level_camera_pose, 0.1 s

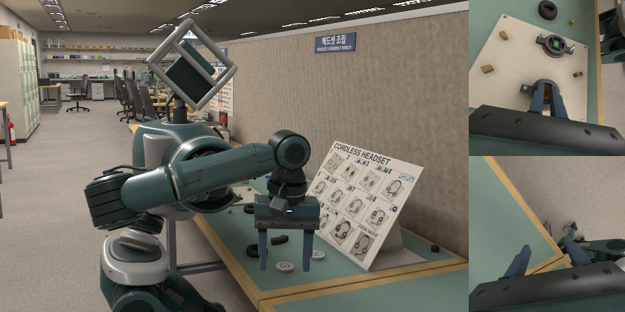R 91 348 718, -1 100 0, -100 -1 4, 66. L -52 484 1702, 14 76 -63, -94 -11 -33, 13. Base. Camera 517, 0 21 98, 100 0 0
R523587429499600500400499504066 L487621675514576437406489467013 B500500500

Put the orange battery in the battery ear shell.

L487621675517575436406493467008
